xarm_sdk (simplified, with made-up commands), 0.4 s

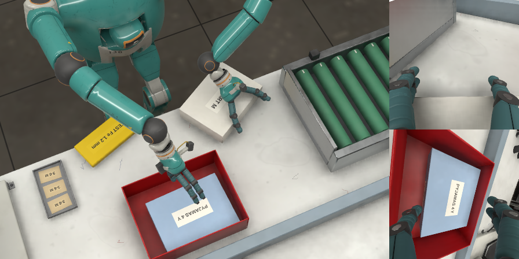R 737 -24 144, 48 16 -86, 82 27 51, 123, tips 0 -71 145, 12 70 147, -12 70 146. L 545 297 49, 65 40 -65, 47 -88 -6, 126, tips 0 75 145, 12 -74 147, -12 -74 147. Camera 1338 -212 1767, -42 16 -89, 39 92 -2
right.set_servo_cartesian([737.1, -23.8, 143.7, 149.5, 0.1, 108.4])
right.set_gripper_position(832)
right.move_thumb(0.0, -70.7, 145.2)
right.move_index(11.5, 69.9, 146.6)
right.move_middle(-11.5, 69.6, 146.2)
left.set_servo_cartesian([544.7, 297.4, 48.6, -174.3, -49.6, 23.8])
left.set_gripper_position(850)
left.move_thumb(0.0, 74.9, 145.4)
left.move_index(11.5, -73.7, 146.9)
left.move_middle(-11.5, -74.4, 146.5)

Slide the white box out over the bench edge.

right.set_servo_cartesian([737.3, -23.6, 143.5, 149.5, 0.1, 108.5])
right.set_gripper_position(828)
right.move_thumb(0.0, -70.7, 145.1)
right.move_index(11.5, 70.5, 146.4)
right.move_middle(-11.5, 69.5, 146.3)
left.set_servo_cartesian([517.7, 293.8, 53.7, -174.4, -49.7, 27.4])
left.move_thumb(0.0, 75.6, 145.5)
left.move_index(11.5, -73.6, 147.0)
left.move_middle(-11.5, -73.7, 146.9)
